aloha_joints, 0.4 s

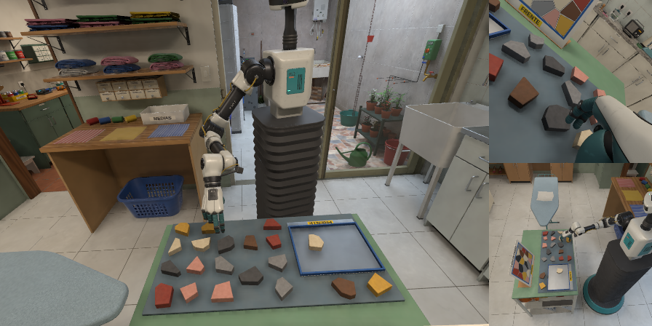R joints -9 41 103 27 -56 23, 419 -441 75, 0 1 -100, 98 -18 0, 60, tips 15 9 125, 24 84 125, 7 84 125, -10 40 66, -21 39 59. Torso joints 454. Base. Camera 1044 -463 674, -85 17 -49, 23 97 -6
[-0.156, 0.722, 1.793, 0.478, -0.971, 0.397, 0.62, 0.015, 0.009, 0.125, 0.024, 0.084, 0.125, 0.007, 0.084, 0.125, -0.010, 0.040, 0.066, -0.021, 0.039, 0.059, 0.454, 0.000, 0.000, 0.000]

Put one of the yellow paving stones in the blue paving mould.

[-0.386, 1.004, 1.693, 0.426, -0.781, 0.931, 0.63, 0.015, 0.009, 0.125, 0.024, 0.084, 0.125, 0.006, 0.083, 0.125, -0.010, 0.040, 0.066, -0.022, 0.039, 0.059, 0.454, 0.000, 0.000, 0.000]
